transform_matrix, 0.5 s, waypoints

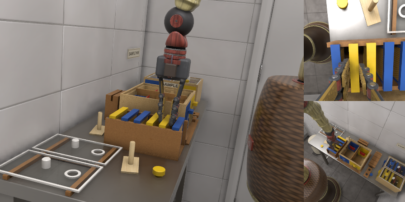R 444 -41 101, 0 0 -100, 99 -11 0, 20. Base. Camera 384 802 349, 13 -96 -24, -98 -15 11
matrix: 0.108 0.994 0.001 0.444 0.994 -0.108 0.001 -0.041 0.001 0.001 -1.000 0.101; gripper: 0.020
base: 0.000 0.000 0.000

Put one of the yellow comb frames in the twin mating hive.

matrix: 0.108 0.994 0.002 0.444 0.994 -0.108 0.001 -0.050 0.001 0.002 -1.000 0.222; gripper: 0.012
